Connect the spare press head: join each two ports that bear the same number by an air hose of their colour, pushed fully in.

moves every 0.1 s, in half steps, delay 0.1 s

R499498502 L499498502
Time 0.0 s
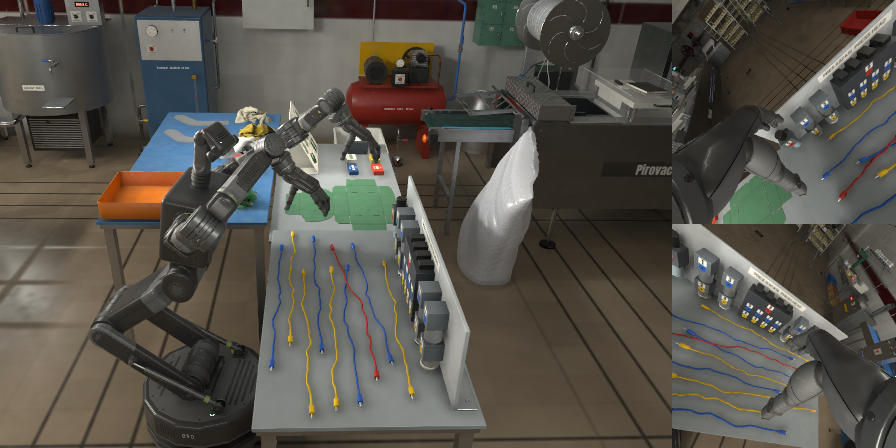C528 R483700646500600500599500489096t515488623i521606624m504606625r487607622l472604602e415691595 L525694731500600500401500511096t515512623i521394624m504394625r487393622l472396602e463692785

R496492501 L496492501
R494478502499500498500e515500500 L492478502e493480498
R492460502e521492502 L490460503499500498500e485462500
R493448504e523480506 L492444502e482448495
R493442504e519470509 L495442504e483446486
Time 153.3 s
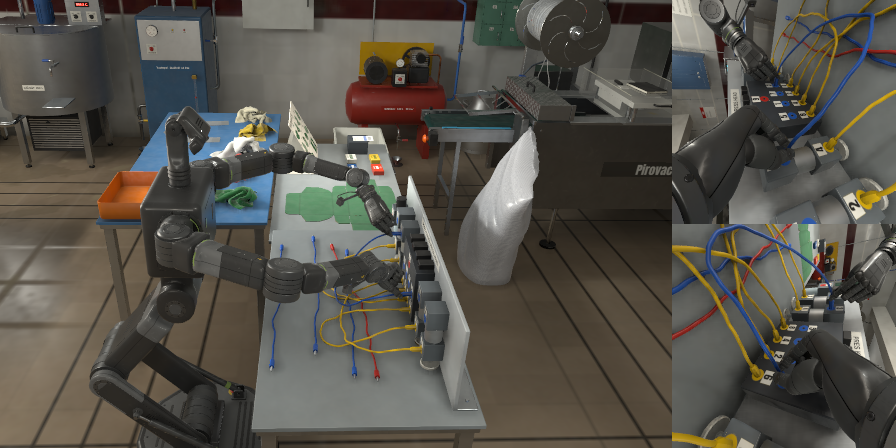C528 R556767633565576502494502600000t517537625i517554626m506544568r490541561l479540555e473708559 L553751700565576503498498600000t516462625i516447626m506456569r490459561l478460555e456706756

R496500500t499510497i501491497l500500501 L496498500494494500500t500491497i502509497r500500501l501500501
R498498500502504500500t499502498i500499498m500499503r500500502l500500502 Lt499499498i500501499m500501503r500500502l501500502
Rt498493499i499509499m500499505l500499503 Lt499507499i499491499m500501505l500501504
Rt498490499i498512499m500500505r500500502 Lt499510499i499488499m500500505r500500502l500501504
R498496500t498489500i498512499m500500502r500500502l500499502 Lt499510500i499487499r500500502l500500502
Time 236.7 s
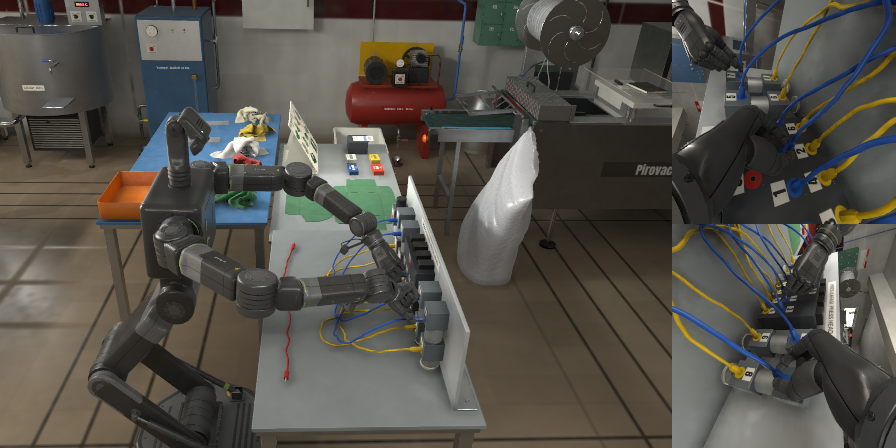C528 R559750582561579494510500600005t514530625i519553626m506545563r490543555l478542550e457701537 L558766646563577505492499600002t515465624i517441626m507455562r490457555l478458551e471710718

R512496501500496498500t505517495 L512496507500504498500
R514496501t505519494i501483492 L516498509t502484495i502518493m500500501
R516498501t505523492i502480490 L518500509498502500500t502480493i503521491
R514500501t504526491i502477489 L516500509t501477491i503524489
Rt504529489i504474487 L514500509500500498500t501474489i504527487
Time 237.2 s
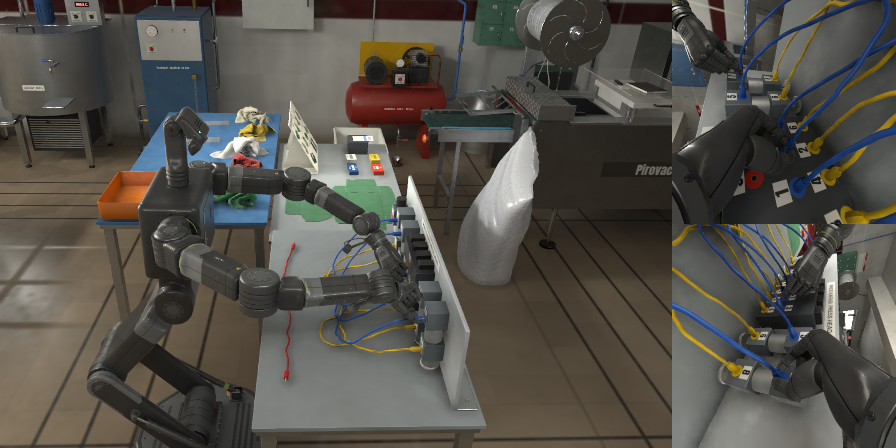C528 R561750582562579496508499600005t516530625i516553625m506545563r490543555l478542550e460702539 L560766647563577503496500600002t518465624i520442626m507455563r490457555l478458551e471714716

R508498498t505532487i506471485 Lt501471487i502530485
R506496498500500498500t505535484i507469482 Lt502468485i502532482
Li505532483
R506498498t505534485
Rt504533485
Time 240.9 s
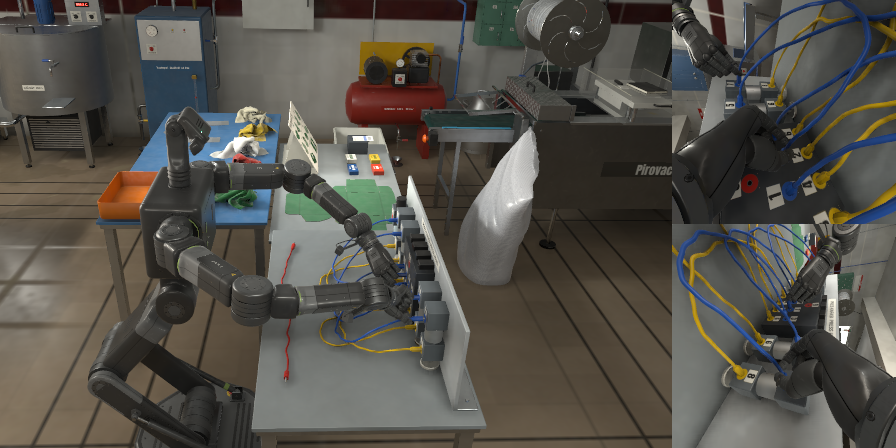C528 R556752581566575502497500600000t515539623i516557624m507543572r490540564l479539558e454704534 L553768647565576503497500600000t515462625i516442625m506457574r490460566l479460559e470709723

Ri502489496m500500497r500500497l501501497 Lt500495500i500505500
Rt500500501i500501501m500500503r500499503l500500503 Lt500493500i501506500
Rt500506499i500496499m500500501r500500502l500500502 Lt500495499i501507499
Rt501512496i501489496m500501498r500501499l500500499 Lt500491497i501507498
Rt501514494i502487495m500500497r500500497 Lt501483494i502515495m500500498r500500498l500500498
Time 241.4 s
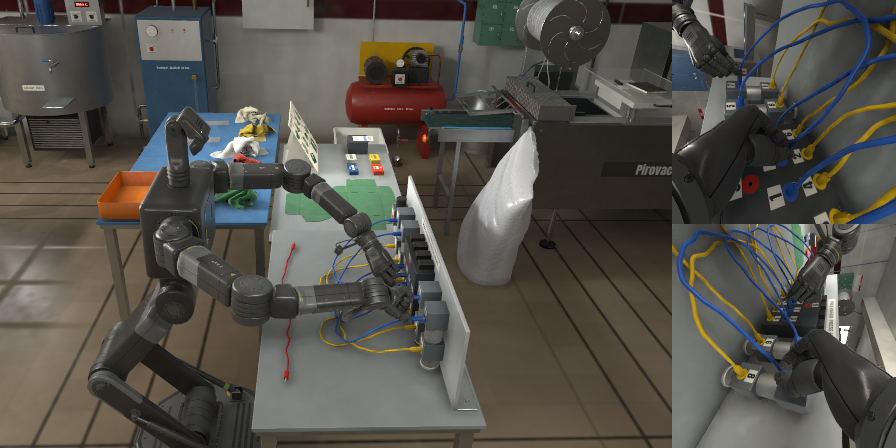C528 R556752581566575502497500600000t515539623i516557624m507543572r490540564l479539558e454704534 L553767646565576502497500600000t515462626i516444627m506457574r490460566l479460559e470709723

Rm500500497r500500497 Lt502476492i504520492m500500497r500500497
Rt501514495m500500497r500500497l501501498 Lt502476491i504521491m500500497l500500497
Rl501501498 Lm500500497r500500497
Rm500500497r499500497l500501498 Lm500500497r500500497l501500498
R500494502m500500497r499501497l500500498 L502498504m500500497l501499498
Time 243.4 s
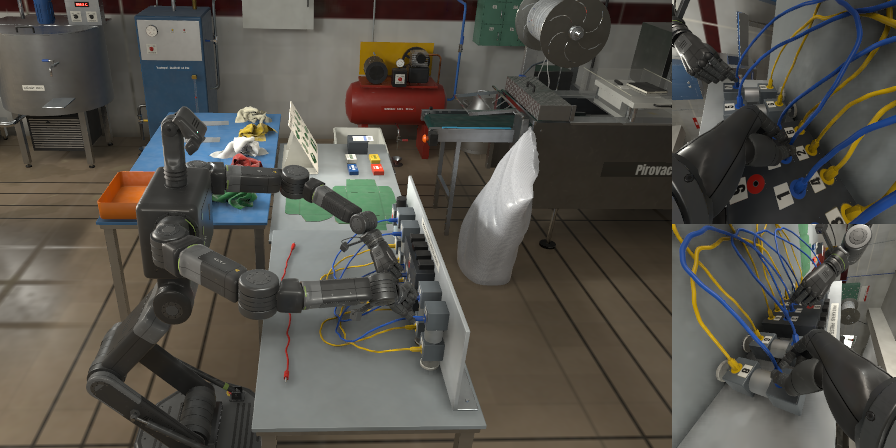C528 R559750581567575503490506599000t523539624i516560625m507544568r490541561l478540555e460704540 L556766646565576502503495600000t521459625i517444627m506456568r490458561l479460555e471712718

R498506500508510500500 L506502506492490498500
R492506500508512502500 L498502504492490500500l500500501
R490504502508508502500t497504499i501496499 L494502502492492500500i501511496m500500501
R492502502t501501500i500499500 L494502502t495495498i500506497m500500502r500501501e500486506
R496500502502502500500t503500500i500501500 Lt495506499i499497499m500500504r500502503l501501503e502490498
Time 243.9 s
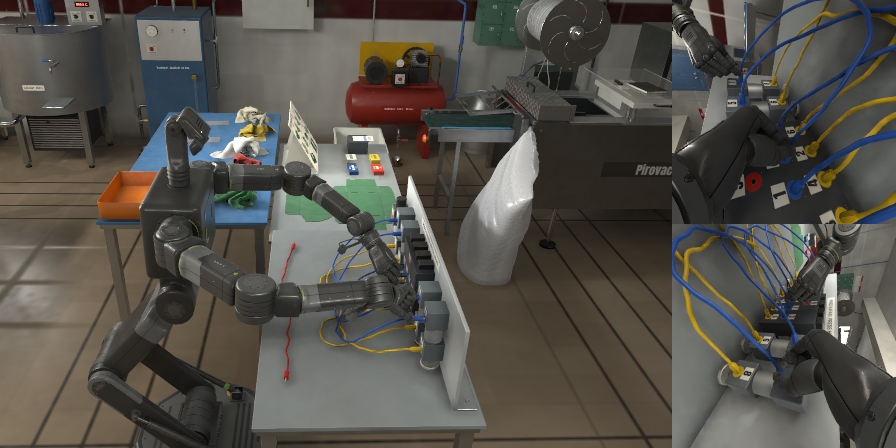C528 R558751581566575503496499600000t518538624i516559625m507544568r490541561l478540555e456704535 L555767646565576502496500600000t519458625i516443627m506456569r490459561l478460555e471710722

Rt504499500i500502500 L496498502500498500500t496514499i500491498m500500505r500501505l501502503
Rt503498500i500503500 L496498500t496515499i499491498m500501504
Rt501497500i500503500 Lt498512499i499491499m500500502r500500502l500500502
Rt499493500i499506500m500500501r500500501l500500501 Lt499505500i499496500r500500501
Rt496492500m500500502r500500502l500500502
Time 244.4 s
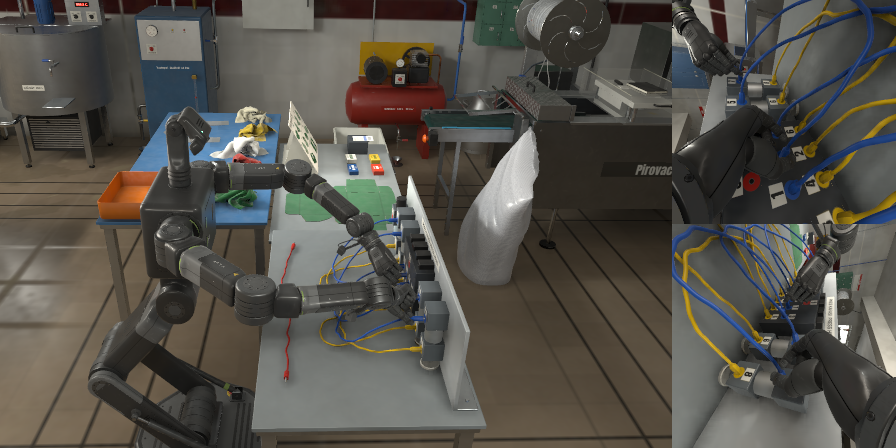C528 R558751581565576503497499600005t521534624i516563625m507544568r490541561l478540555e456704535 L555767646565576503495500600014t515474624i515433625m506456574r490460566l479461559e471708722

R496496502t495493500m500499504
Rr500500502l500500502 Lt500499500
Rt497498500m499499503r500500502
R498496502m499500502r500500502l500500502
L498496502
Rm500501501r500499501
R498494502m500501501r500499501l501499501
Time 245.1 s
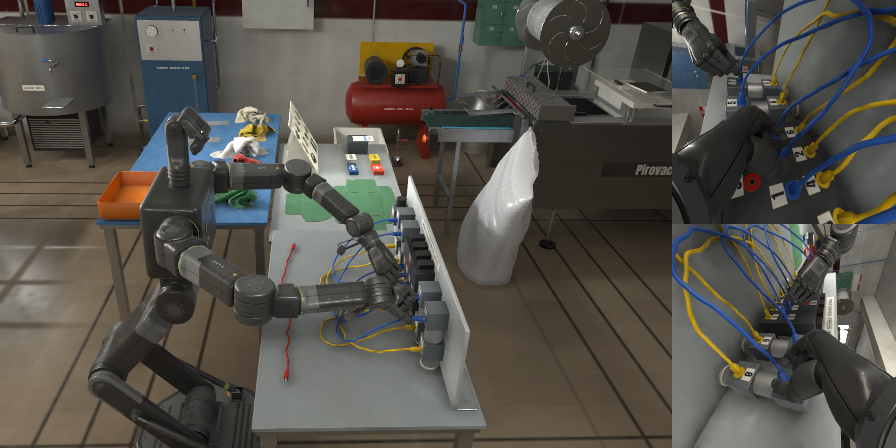C528 R558751581566575503497499600013t515527624i515567625m506543573r490541565l478540559e456704535 L555767646565576503496500600013t515473624i515433625m506456574r490460566l479461560e471708722

R504496502 L496498502
R512496503r500499501 L496500502
R516498505498498500500r500500501
R514496505
R510496502
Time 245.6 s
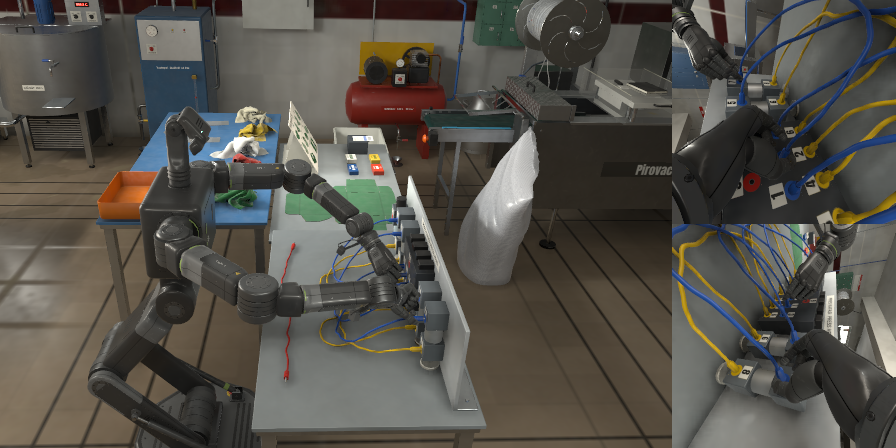C528 R561750581566576503496500600013t515527624i515567625m506544574r490540566l479539560e458705538 L555767646565576503495500600013t515473624i515433625m506456574r490460566l479461560e471708722

hold
hold
R498496502
hold
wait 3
R482500503t500502500i500498500
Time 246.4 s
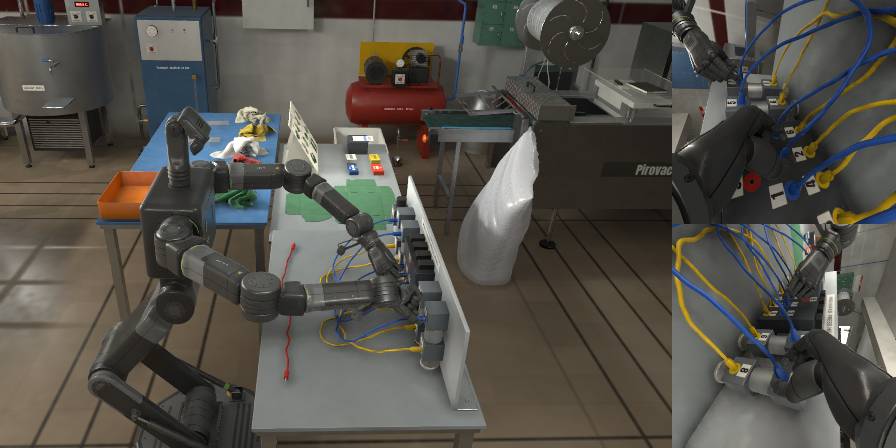C528 R562750581566575503496500600013t515527624i515567625m506544574r490540566l479539560e459705539 L555767646565576503496500600013t515473624i515433625m506456574r490460566l479461560e471708722

R470504503t500503499
R468504503t500508498i501492498m500500498r500500498l500500499e479494477
R476502503t500503500i500497500m500500501r499500500l501500500e487494485
R486500503t500503500i500496499m501500500r500500499e494496494
Rt499497501i499502501m500500501r500500501l500500501
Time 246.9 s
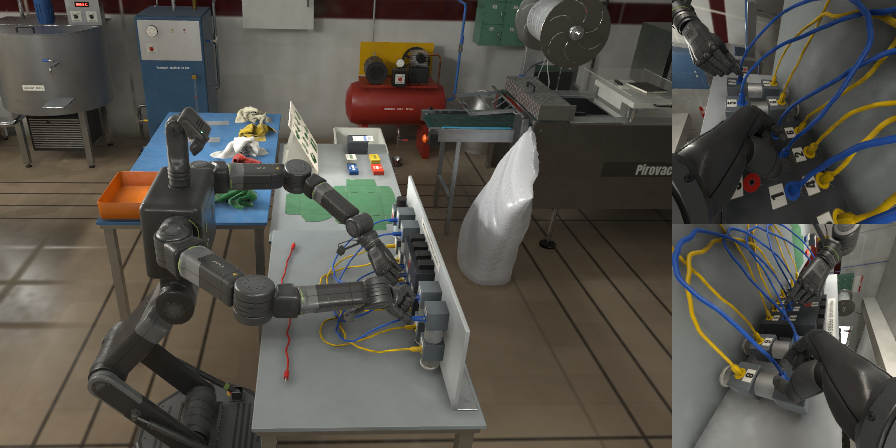C528 R556751581566575502496500600006t515532623i516562625m506543574r490540565l479539559e455704534 L555767646565576503496500600013t515473624i515433625m506456574r490460566l479461560e471708722

Rt500501500i500498500
Rt500506498i501493498m500500497r500500498l500500498
Rt500503500i500497500m500500501r500500501l501500500
Rt500502501i500498501m500500501r500500501
Rr500500501l500500501
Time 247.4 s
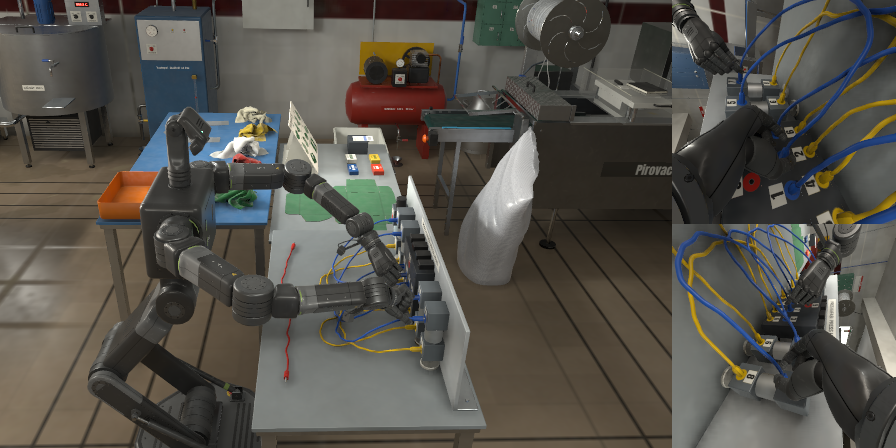C528 R556752581566575503496500600000t515535623i516558624m507543573r490540565l479539559e455704534 L555767646565576503495500600013t515473624i515433625m506456574r490460566l479461560e471708722

Rt500502501i500497501
Rt500505500i501495500
Rt500505500i501494500
Rt500506500i501494500
Rt500506500i501494499
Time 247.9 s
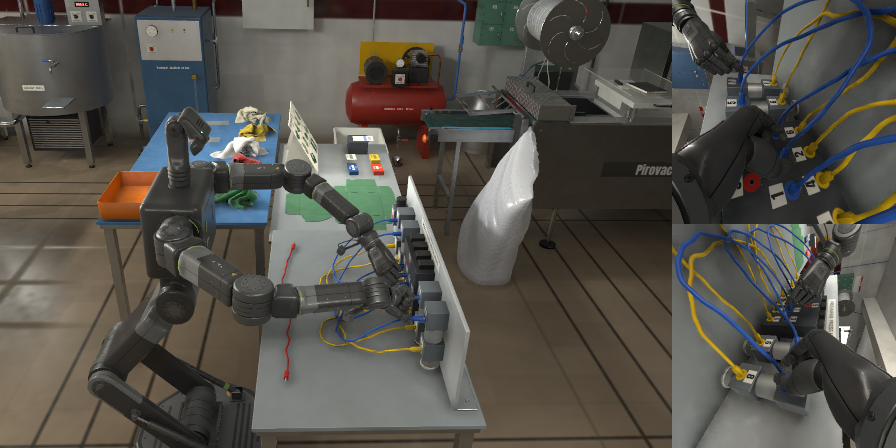C528 R556752581566575503496500600000t515537625i516555626m506543574r490540566l479539560e455704534 L555767646565576503496500600013t515473624i515433625m506456574r490460566l479461560e471708722

Rt500508499i501492498
R500498502t500510497i501491497
R504496498t501516494i502484494m500500497r500500498l500500498
R508492496498498498500t502522491i504478491r500500497l501500497
R514490499496496498500m500500497
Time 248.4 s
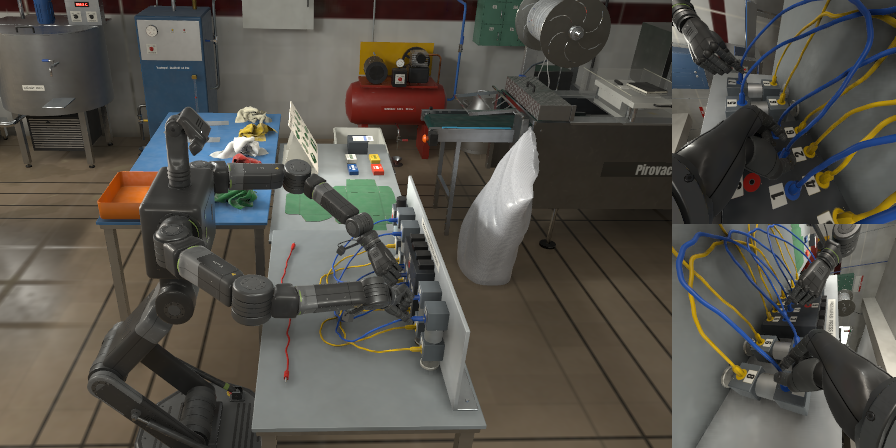C528 R556751581565576503496500600000t516539625i516554626m506544573r490540565l478539559e455704534 L555767646565576503496500600013t515473624i515433625m506456574r490460566l479461560e471708722

R520490499492494498500m500500497r500500497l501501497
R528490501492492496500t500517494i503483494m500500497r500500497
R534488501492494494500t500519493i503482493m500500497l500500498
R530494503494496496500t500517494i503484494m500500497r500500497l500500498
Ri501483493m500500497l500500498
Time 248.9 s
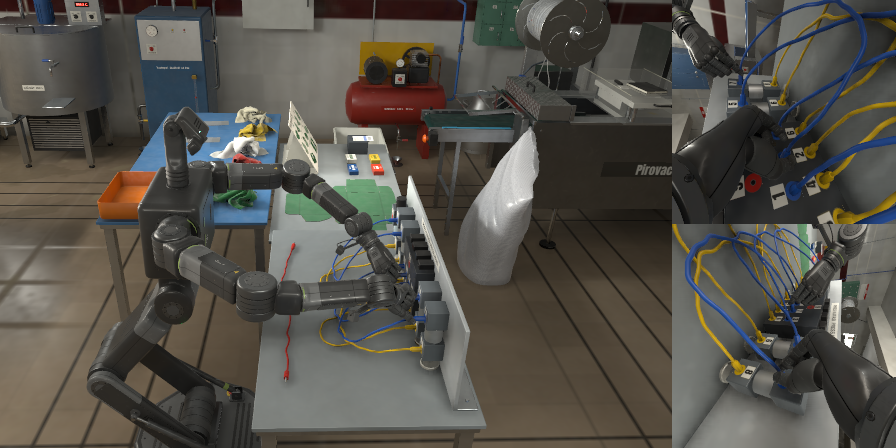C528 R558750580566575502490506599000t519538625i520553626m506544568r490540561l479540555e459704538 L554766646566575503496500600013t515473624i515433625m506456574r490460566l479461560e471709721

Rt497519493i498482493m500500497r500501498l500501498
Rt498520492i500481492r500501498
Rt499522492i501480491m500501498l500501499
Rm500501498r500501498l500501499
Rl500501499
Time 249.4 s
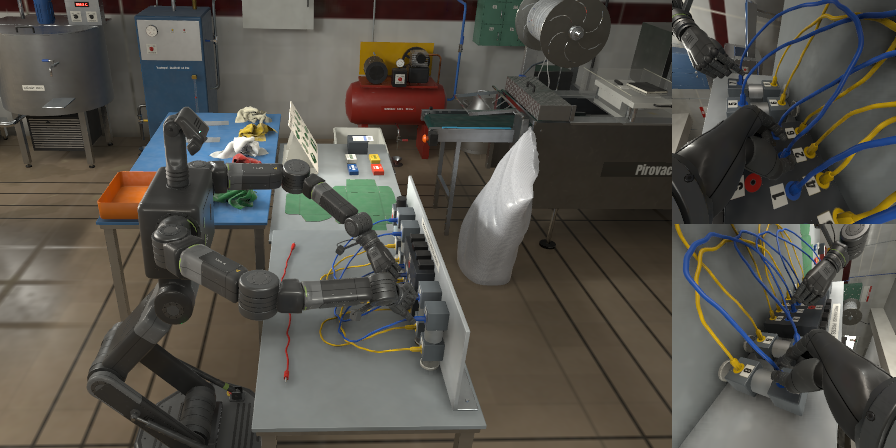C528 R559750580566575502489507599000t520539625i521553626m506544565r490541558l479541553e459704539 L554766646566575503496500600013t515473624i515433625m506456574r490460566l479461560e471708721

Rr499501499l500501499
Rr499501499
R520490501504506496500 L502500502
R510494500508510496500 L498498502
R504496500510512498500 L498498502
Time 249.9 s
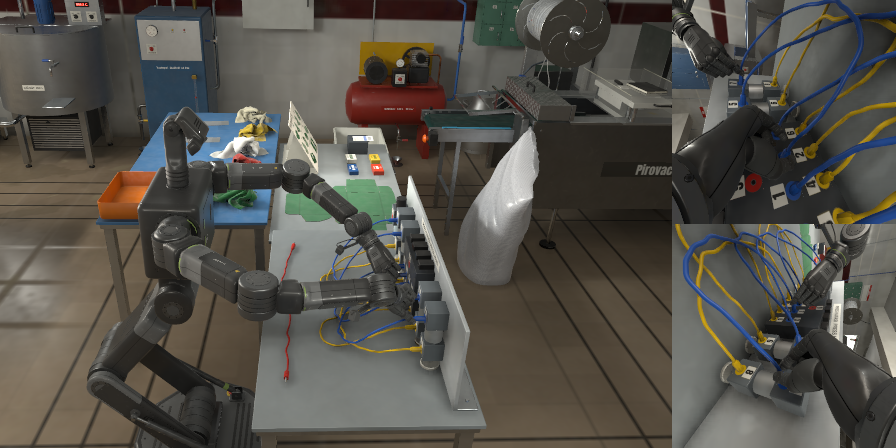C528 R558751581565576502492505600000t517539625i516552626m506545563r490542556l478542551e458704537 L554766646565576503495500600013t515473624i515433625m506456574r490460566l479461560e470708722

R498496502510510498500t500520493i503482493r500501500
R498496502508508500500t499515495i502487495
Rt499512496i502490496m500500501r500500501l501499501 L498496502t500499500i500501500
Rt498507497i500495498m500499503r500499502l501498502 Lt501496500i501503500
Rt499497499i500505500m500500506r500498506l500499503 Lt500499500i500501500
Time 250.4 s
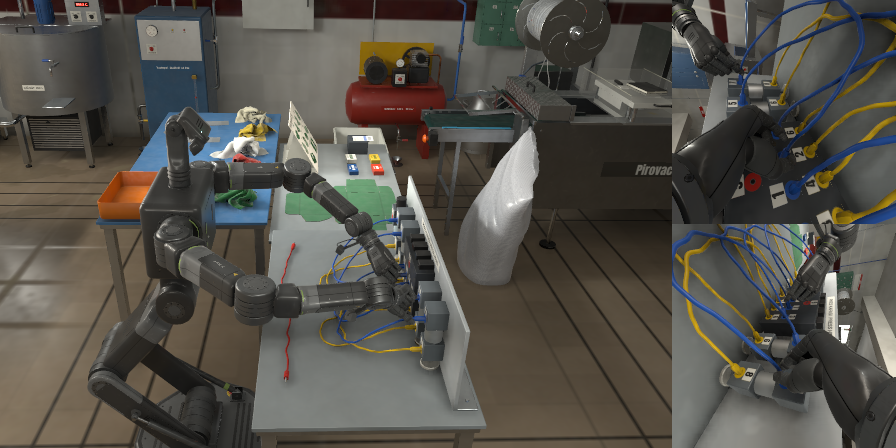C528 R558751581565576502497499600000t517539625i517553626m506545564r490543557l478542552e456705535 L554766646565576503495500600013t515473624i515433625m506456574r490460566l479461560e471708722

Rt498490499i498512499m500500506r500499505l500499504 L498496502t500496499i500503499
Rt498489499i498513499m500500506l500499503 Lt500501500i499500500
Ri498511499m500499505r500500502l501498504
Rt500496500i500505500r500500502 Li500499501
R496496502i500501500m500500502r500500502
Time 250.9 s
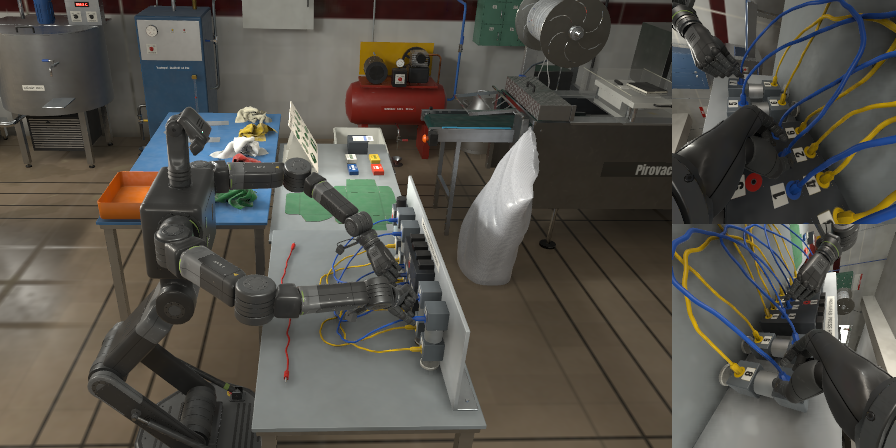C528 R558751581565576502497499600013t515527624i515567625m506543573r490541563l479539558e456705535 L554766646565576503496500600011t515471624i515434625m506456574r490460566l479461560e470707722

Rr500500502l500500502
Rr500500502 Lt500501500
R498496502
Rr500499501 L498496502
R494492502 L494492502
R482476501496500498500 L482478505500498498500
R468458501492500498500 L468462511500494498500
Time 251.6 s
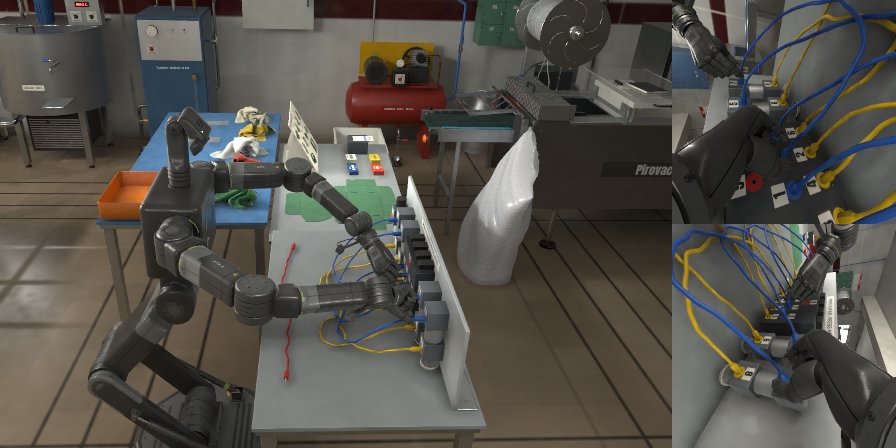C528 R557750580565576502497499600013t515527624i515567625m507544574r490540566l478539560e455704534 L553765646565576503495500600012t515472624i515434625m506456574r490460566l479461560e470705723

R448448498492510498500e462450464 L449446526500488500500e486462547
R432448497492522500500e446440458 L436440541500480500500e477474565
R426458497494534500500 L429442559500472500500e469484577
R430472499496538498500 L429448567500466500500
R438486497498540498500 L431456575502460500500
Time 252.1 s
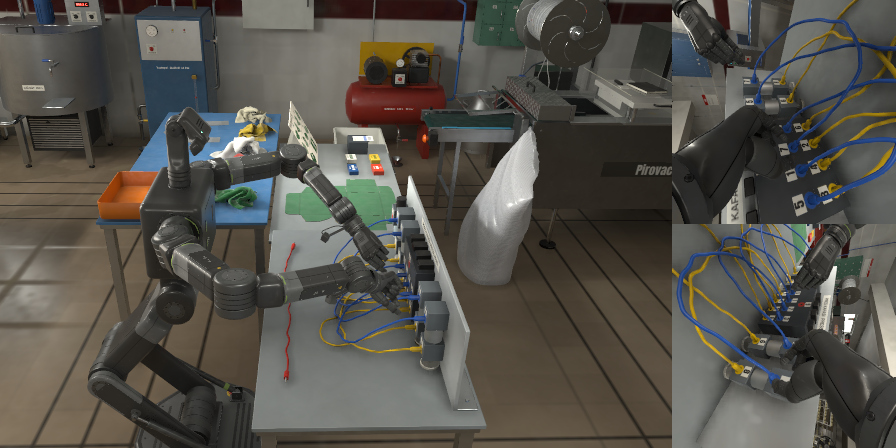C528 R543739579566574486514506599013t515527624i515566625m507544574r490540566l478539560e442690524 L540753656565575513480500598012t515472624i515434625m506456574r490460566l479461560e464698740

R444492498500540498500 L435462577502458498500
R448498496500540500500 L437468577502460500500
R446500496500542500500 L434474581502460500500
R446502496500542500500 L432480583504460502500e466484543
R446504496500542500500 L432490585504458504500e466482541
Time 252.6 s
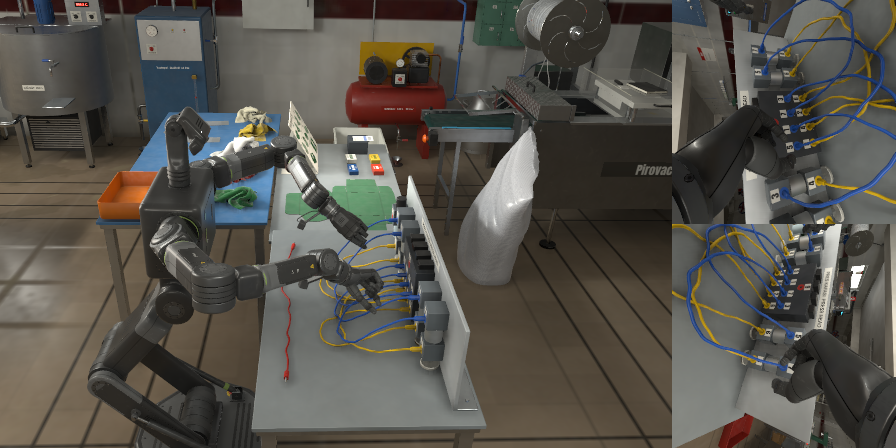C528 R531739577559574467543506590013t515527624i515566625m507544574r490540566l478539560e435687521 L525745674558574533451500587012t515472624i515434625m506456574r490460566l479461560e456697751

R446508496498542502500 L432498585506460508500
R444512494496542504500 L430504587506462510500
R440516493496540506500 L428510587507464514500
R438520493494538508500 L428518585507464516500
R436526493494538510500 L430526583507466516500
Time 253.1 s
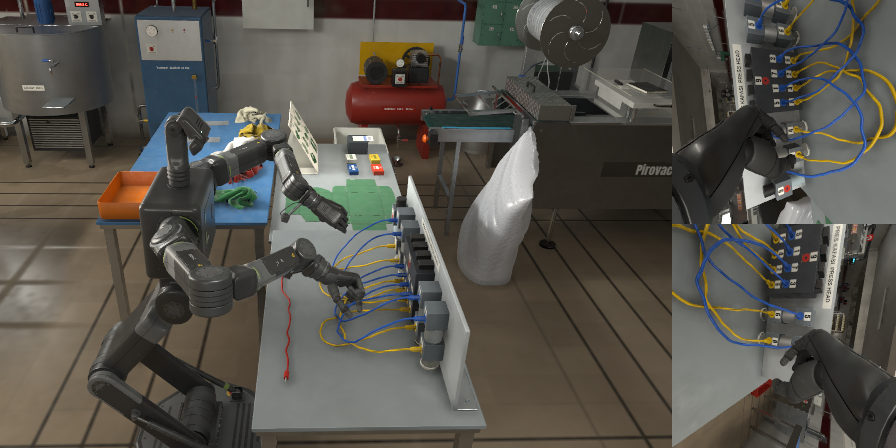C528 R514742574540574445574510567013t515527624i515566625m507544574r490540566l478539560e435689520 L505745698537576554424492564012t515472624i515434625m506456574r490460566l479461560e445695763

R434532493491538512500e525490515 L430532581507470518500
R432536493491536516500e529492519 L430538581507472520500
R432540491491536518500e533494523 L433542579507474522500
R432546491491536520500e535498524 L433546577507474522500
R430552489491534522500 L433550573507474520500
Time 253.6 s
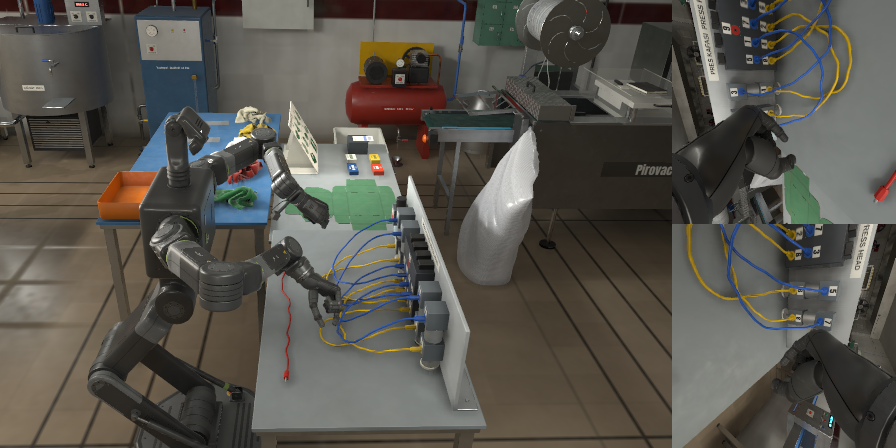C528 R497751571511572432589523539013t515527624i515566625m507544574r490540566l478539560e442687525 L487753719510576564413476542012t515472624i515434625m506456574r490460566l479461560e434698772

R426558489491534520500 L435556573507476518500
R424566489491534518500 L437558571505476514500e447520528
R426576489494534510500 L439564567506478508500e447518526
R432584489494532504500 L443570562504478500500
R450576492496524494500 L456568546504484494500
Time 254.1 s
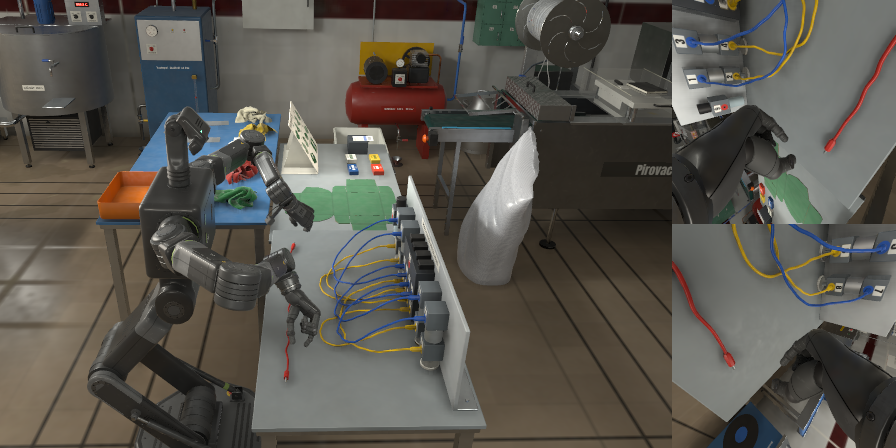C528 R479766569483568428592537513013t515527624i515566625m507544574r490540566l478539560e449692529 L472767735489573567410464524012t515472624i515434625m506456574r490460566l479461560e423702778

R470560495499514488500 L473556529503490488500
R486538497501506488500e510524508 L487536511501496488500
R494520498500502492500e508508508 L494518502
R500506498e502502502 L498506500500500496500
R500502498e500500500 L500502500
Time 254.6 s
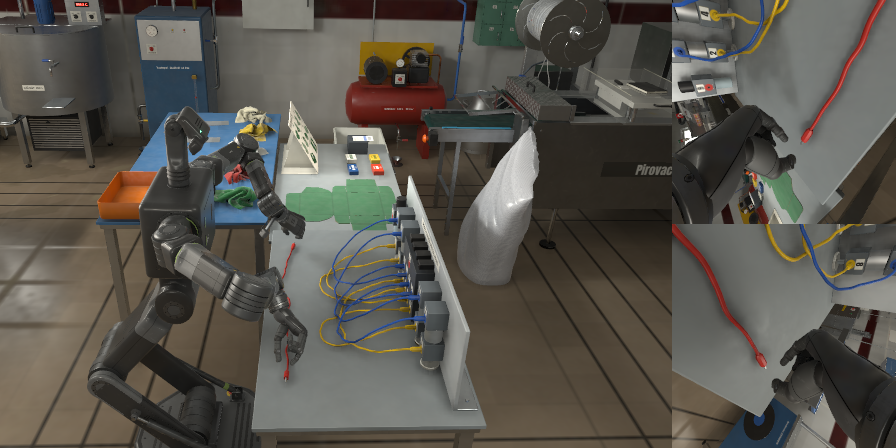C528 R472780567479568430595530501013t515527624i515566625m507544574r490540566l478539560e453701532 L465779742489573567406471516012t515472624i515434625m506456574r490460566l479461560e417707780

Re498502498
hold
R500500500
hold
hold
hold
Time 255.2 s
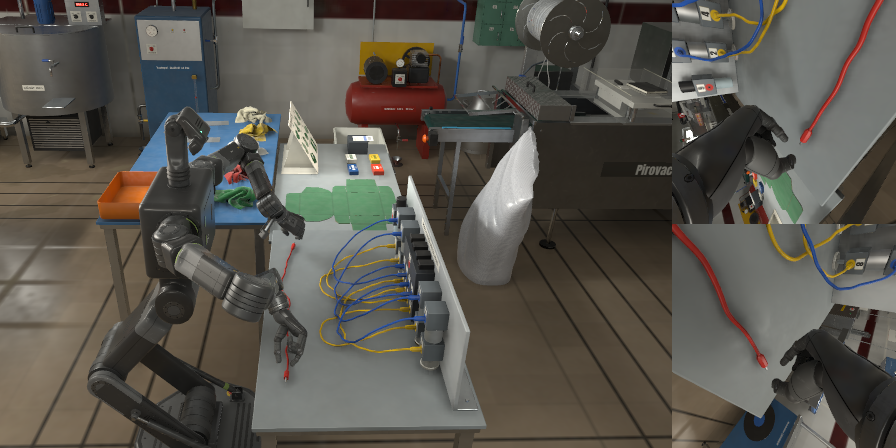C528 R472780567479568430595530501013t515527624i515566625m507544574r490540566l478539560e453701532 L465780742489573568406471516012t515472624i515434625m506456574r490460566l479461560e416708780

hold
R502500498 L502500498
L502500496
R502500498
hold
R500500498
hold
R500500500500500498500 L500500500
R498502500500500494500 L500504500502500494500
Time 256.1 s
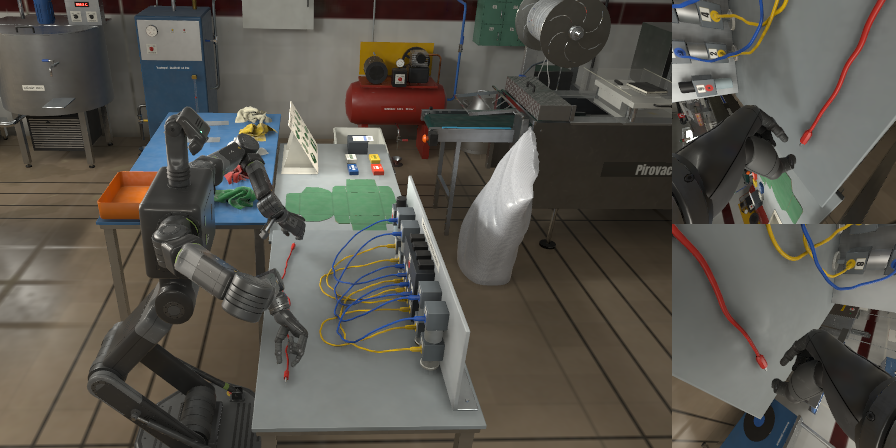C528 R472780567480568430596530501013t515527624i515566625m507544574r490540566l478539560e453701532 L465780742489573568406471516012t515472624i515434625m506456574r490460566l479461560e417708780

R498508500501500488500 L500508500503500488500
R496514500501500480500 L498516498501500480500
R496520500501500474500 L496522498501502476500
R496528500501500472500 L496528498501502472500
R496530500501500472500 L496532498501502472500
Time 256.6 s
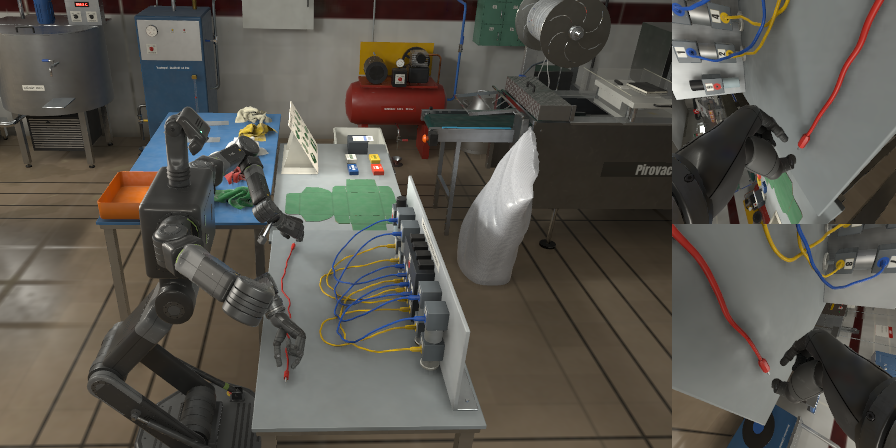C528 R472784567490571430599515501013t515527624i515566625m507544574r490540566l478539560e453707533 L466784742500573569402485516012t515472624i515434625m506456574r490460566l479461560e416712780

R496530500501500478500e500542504 L498532498501500478500
R498526500501500484500e494542500 L498528498501500484500
R498522498e492532498 L500520498
R500514498500500496500e494522500 L500514500500502496500
R500506498e496510498 L500506500
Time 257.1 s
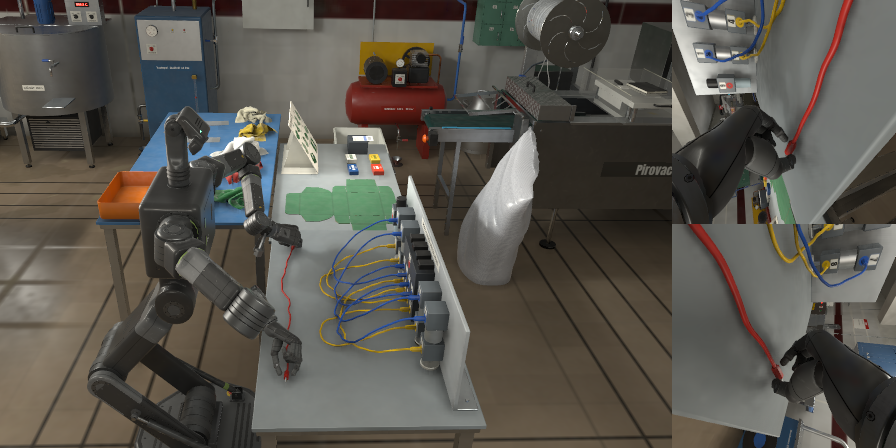C528 R472790567500572431600501501013t515527624i515566625m507544574r490540566l478539560e453714533 L466790741511572569401499516012t515472624i515434625m506456574r490460566l479461560e418716779

Re496506498
R500500500
Rt501502500i500499500 Lt500498500i500503500
Rt501505500i500497500 Lt500496500i500505500
Li500506500
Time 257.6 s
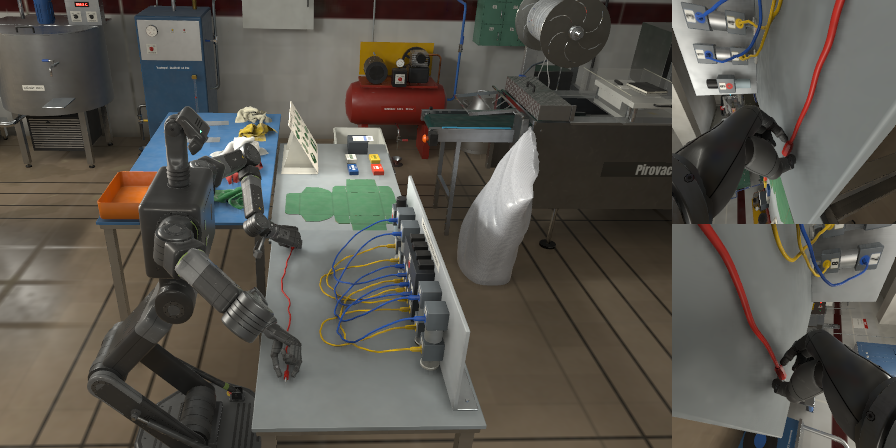C528 R472791567501572430600500501012t514529624i515566625m507544574r490540566l478539560e452716533 L466791741512572569401500517010t515471624i515435626m506456574r490460566l479461560e418716779

Rt501505500i500497500 Lt500496501i501506500
Rt500504500i500496500 Lt500497500i501507499
Rt500504500 Lt500496500i501508499
Rt501505500i501496500 Lt500495500i501507500
Rt501505500i501495500 Lt501488496i502513495m500500499r500500499l500500499
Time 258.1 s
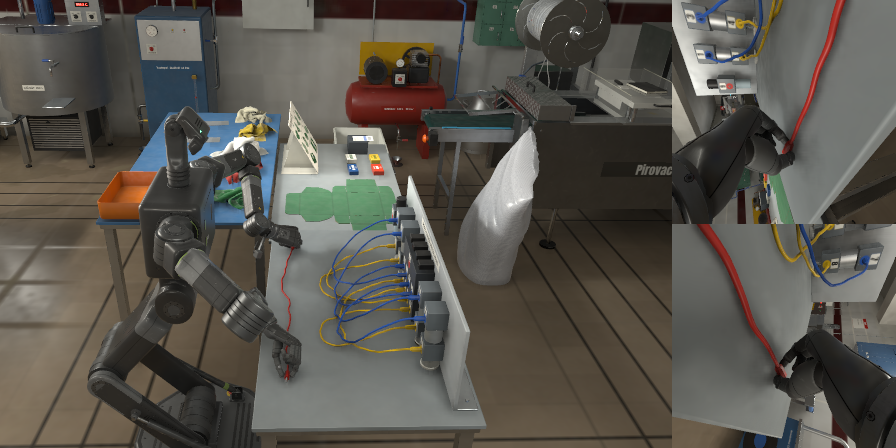C528 R472791567501572431600500501004t514534625i515563625m507544574r490540566l478539560e452716533 L466791741512572569401500517004t515467625i515441627m506456574r490460566l479461560e418716779

Rt501501500i500499500 Lt503476490i505524489m500500497r500500497l500500497
Rt502512496i502487496m500500499r500500499l501501499 Lt504466483i507533481l501500497
Rt503524489i504476489m500500497r500500497l501500497 Lm500500497r500500497
Rt504532484i506468484 Lt504468485m500500497r500500497l501499497
Rm500500497r500500497l501500497 Lm500500497
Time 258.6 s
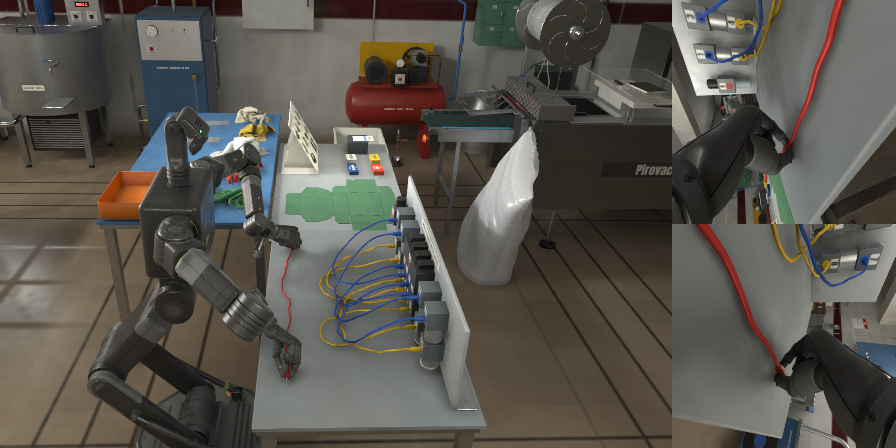C528 R472791567501572431600500501000t515537624i515561625m507544572r490540564l479539557e452716533 L466791741512572569401500517001t515465624i516442626m506456570r490460562l479461556e418716779

Rt504528487i506472487m500500497r500500497l501500497 Lm500500497r500500497
Rt504531485i506469484m500500497 Lm500500497r500500497l500500498
Rm500500497r500500497l500500498
Rt504528487i506472487m500500497r500501497l500500498 Lm500500497r500499497l500499498
Rt504531485i506469485m500500497
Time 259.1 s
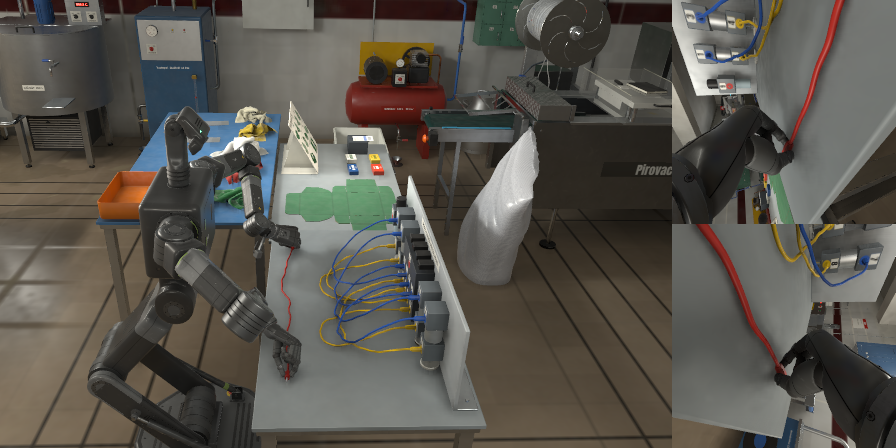C528 R472791567501572430600500501000t514537624i516560625m507544568r490540560l479539554e452716533 L466791741512572569401500517001t515465624i516442626m507456567r490460559l479460553e418716779

R500492500500500504500m500500497r500501498l500501498 L500492500500500504500
R502480500500500510500m500500497r500501498 L502480498499500512500m500499497r500499499l500499499
R504464502499500518500t504528487i505471486m500500497 L504462498501500520500t504471487i506530485
R504450502499500528500t503520492i503479491r500501498l500501499 L504448496501500526500t503479492i504522491r500499499l500499499
R504442504499500532500t502513496i502485495m500501498 L504440494499500532500t503485495i503516494r499499499l500499499
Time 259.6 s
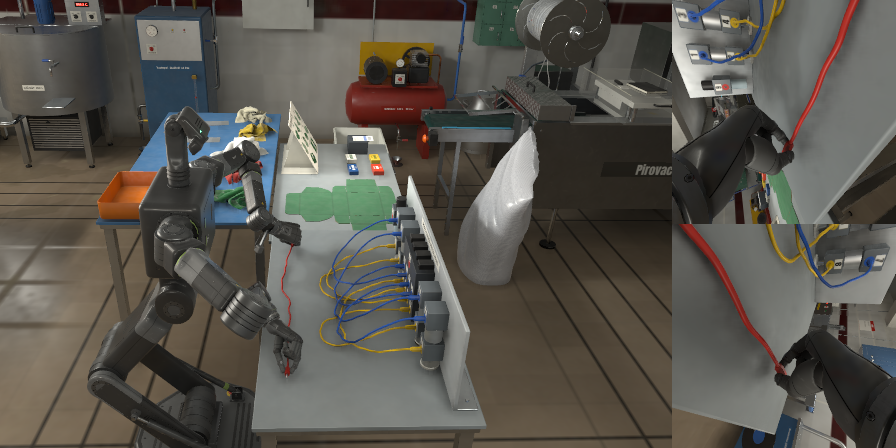C528 R472785568492571430599512501000t514537624i516561625m507544563r490541557l479540552e451711531 L466785741503572569402488517002t515465624i516442626m507455563r490458557l478458551e417712780

R504440504499500534500t502514495r499501499l500501499e496448494 L504440494499500534500e510462500
R504440504499500534500r499502499l500501499e500450498 L504438494499500534500t502485495r499499499
R504440504499500534500 L504440494499500534500
R502446504499500532500 L504444494499498532500
R502454504499500528500 L502454494499500526500
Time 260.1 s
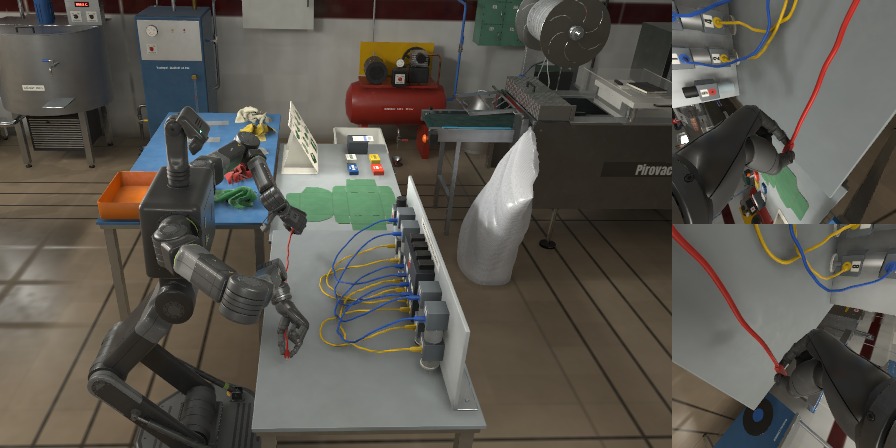C528 R472770569473565429592539501002t514537624i516561625m507545562r490543555l478542550e451700530 L466770740482571568410461517002t516466624i517442626m507455562r489457556l478457550e420704779

R502468502501500518500 L500466496499500518500
R500484500
R498496500500502502500
hold
hold
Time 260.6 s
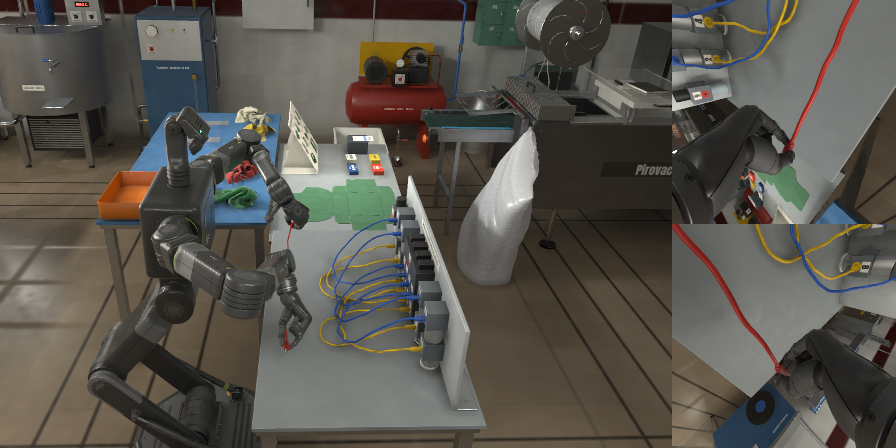C528 R472766569467563429588547500002t514537624i516561625m507545562r490543555l478542550e451698530 L466766739477570568413454518002t516466624i517441626m507455562r489457556l478457550e421702779

hold
L500498498
hold
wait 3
B505501500
B514502500
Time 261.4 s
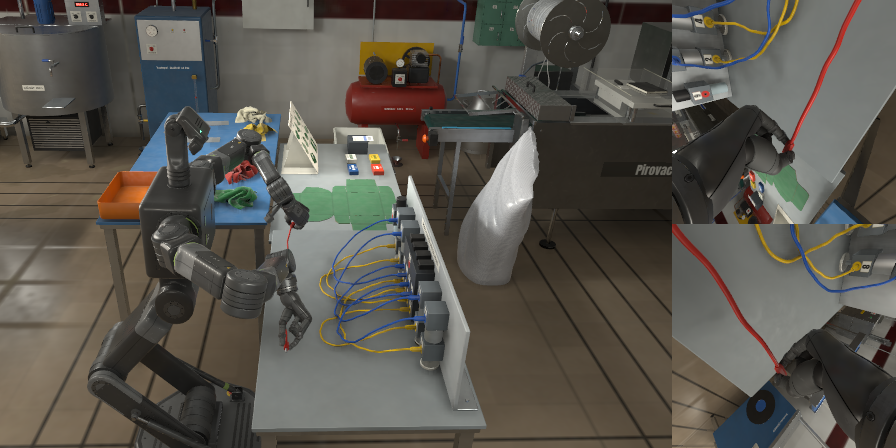C528 R472766569467563429588547500002t514537624i516561625m507545562r490543555l478542550e451698531 L466766739477570568413454517002t516466624i517441626m507455562r489457556l478457550e422702779

B521503500
B518502500
hold
R494496498t503514495m500500501
hold
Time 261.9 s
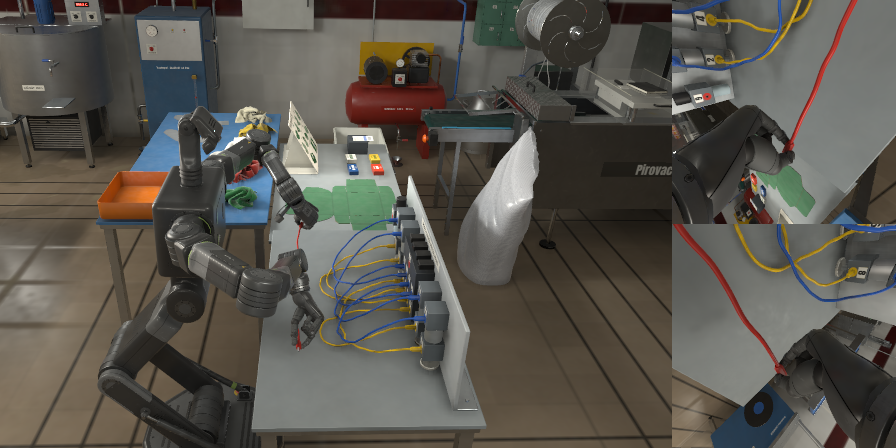C528 R481767571466562429588548500002t514537624i516561625m507545562r490543555l478542550e458698532 L475767741476570568413453518002t516466624i517441626m507455562r489457556l478457550e428702780

hold
hold
hold
hold
hold
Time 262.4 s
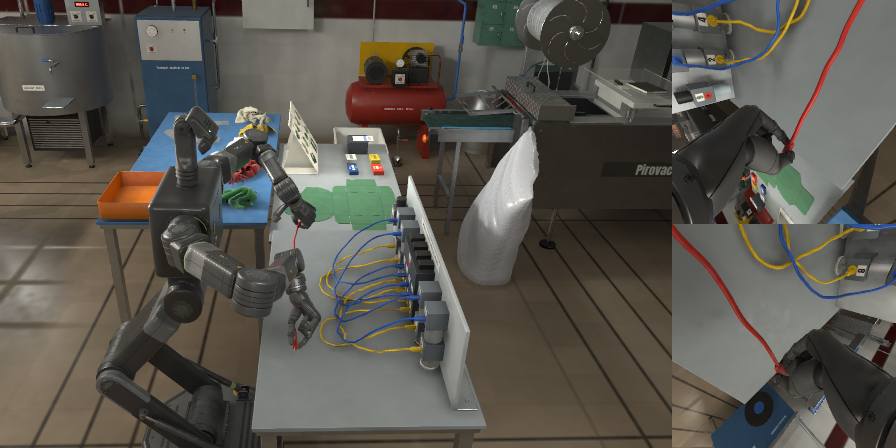C528 R479766570467563429588547500002t515537624i516561625m507545563r490543555l478542550e458698532 L473766740477570568413454518002t516466624i517441626m507455562r489457556l478457550e428702780

hold
hold
hold
hold
Lt503485495l500501500
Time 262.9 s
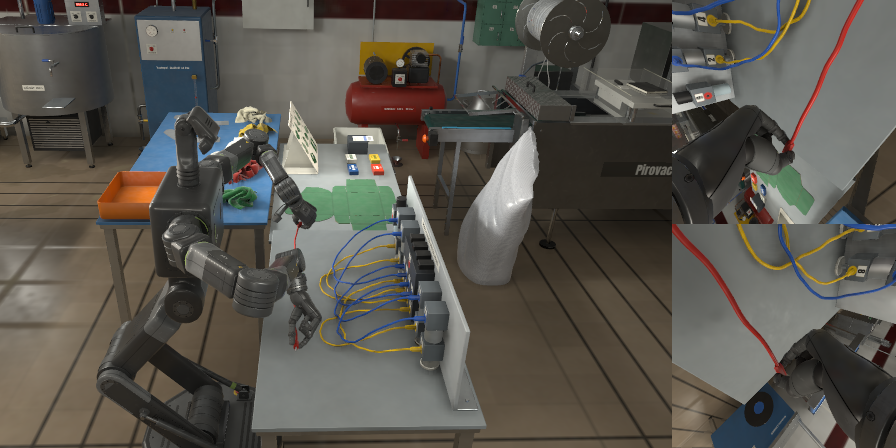C528 R479766570467563429588547500002t516537624i516561625m507545563r490543555l478542550e458698532 L473766740477570568413454517002t516466624i517441626m507455562r489457556l478457550e428702780

hold
hold
hold
hold
R511488513502492496500 L512488503498506496500
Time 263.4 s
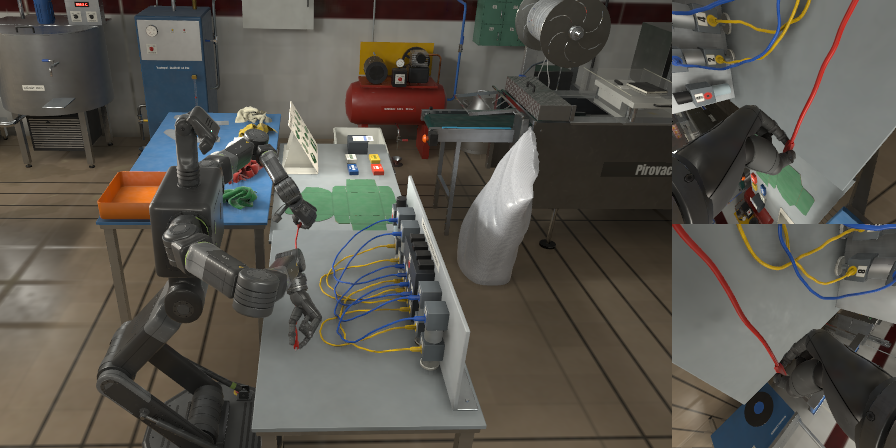C528 R479766570467563429588547500002t516537624i516561625m507545563r490543555l478542550e458698532 L473766740477570568413454518002t517466624i517442626m507455562r489457555l477458550e428702780

R525478529504484492500 L524478505496514492500
R538466548509476486500 L540468508495520486500
R547460560511468482500 L550462510493526482500
R553458564511464482500 L554460512491530482500
R553458564511464482500 L554458510491530482500t501483494i502518492
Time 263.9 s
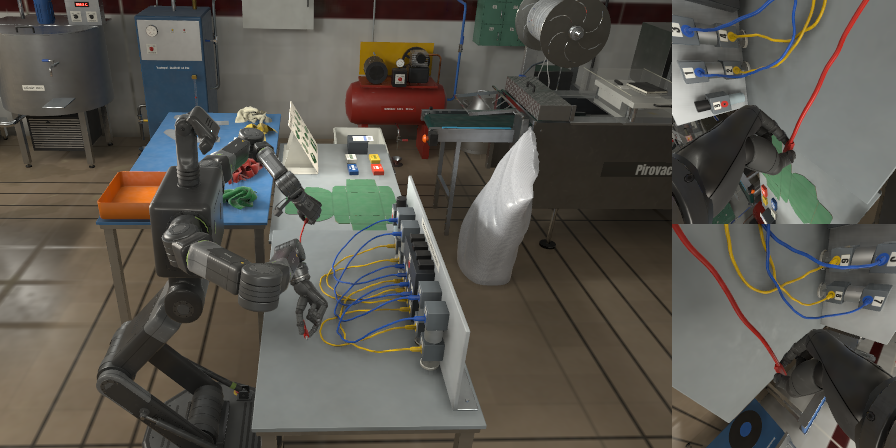C528 R488760581487569429591538520002t516537624i516561625m507545563r490543555l478542550e461694536 L482760742495574567413464533002t517466624i517442626m507455562r489457555l477458550e420701782

R553460564511466482500e513474517 L554462510493530484500t501480493i503522491
R553460564513464483500t501514495i502484494 L556464510493530484500t501481494i503520492
R553462564513464485500 L556466512491532484500t501480492i504521491
R551464562511464486500t501517494i503481493 L556466512491532484500t502476491i505524489
R551468562511464486500t502521492i504478491 L554470512491532484500t502473489i505527487
